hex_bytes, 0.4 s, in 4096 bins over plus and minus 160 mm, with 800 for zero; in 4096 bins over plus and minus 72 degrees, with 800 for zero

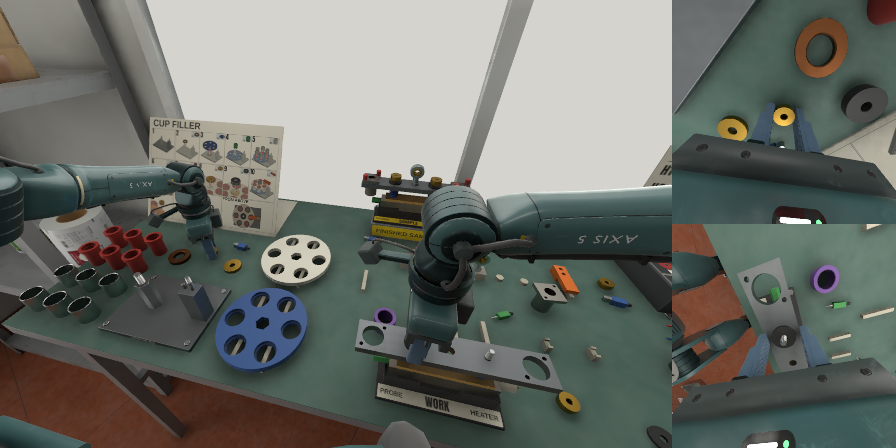R 117 365 209, 0 100 0, 29 0 96, 43. L -321 467 507, 0 100 0, -37 0 93, 27. Base. Camera 482, 0 60 80, 100 0 0

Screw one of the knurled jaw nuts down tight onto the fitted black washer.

6758146777F780187A8397AB7815D680280182BFF5800800800
